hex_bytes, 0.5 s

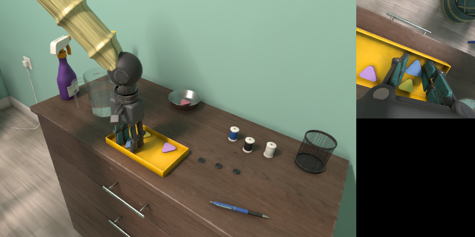R -120 497 583, -1 100 0, -86 0 51, 42. Camera 520, 3 57 82, 100 -5 0

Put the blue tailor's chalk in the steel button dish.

7FE802643800800800A8B
